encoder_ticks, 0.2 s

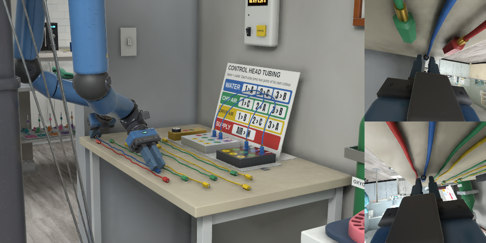R joints -49 -3 77 -37 -105 -51, 318 -142 23, 13 -73 -67, 98 18 0, 20. L joints -1 -15 88 -49 -79 -76, 310 379 20, 0 74 -67, -100 -1 -1, 20. Torso joints 777. Base. Camera -380 -1514 466, 49 85 -20, 87 -50 1
1493,2017,2920,1627,855,1462,20,2041,1873,3045,1487,1151,1188,20,777,0,0,2048

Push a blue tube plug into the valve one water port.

1495,2022,2909,1626,863,1464,20,2039,1872,3046,1486,1150,1189,20,777,0,0,2048
